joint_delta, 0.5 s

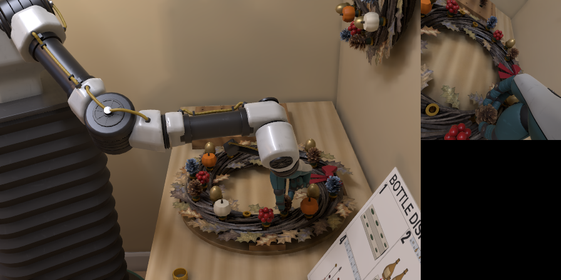R joints 16 57 65 87 -73 -66, 415 -564 60, 1 -1 -100, 77 64 0, 25, tips 16 27 124, 25 65 125, 6 67 125, -9 40 59, -21 40 53. Torso joints 416. Base. Camera -129 -1324 721, 39 79 -47, 88 -47 -6

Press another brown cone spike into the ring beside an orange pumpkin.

R483516527516504521485t503534486i497483494m500483493r499501498l500501499 B500500500
